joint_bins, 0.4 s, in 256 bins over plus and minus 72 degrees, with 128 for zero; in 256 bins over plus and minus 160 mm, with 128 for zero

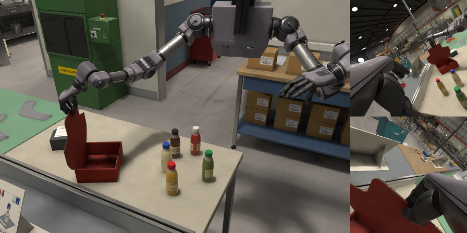R joints 38 42 56 5 -75 48, 526 -728 326, 0 0 -100, 36 -93 0, 0, tips 15 39 124, 21 51 126, 5 51 124, -11 49 121, -28 47 109. L joints 38 32 107 92 -93 -26, 533 226 503, 8 -44 -89, -34 83 -44, 96, tips 15 12 123, 26 -105 124, 5 -106 125, -16 -106 122, -40 -102 103. Torso joints 720. Base. Camera 1575 4 966, -85 -19 -49, -21 98 -1

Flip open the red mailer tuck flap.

128 128 128 128 127 128 1 124 101 142 130 147 137 128 131 130 128 131 130 128 128 128 128 128 128 128 128 128 255 128 128 128 128 128 128 128 128 128 128 128 128 128 128 128 128 128 128 128
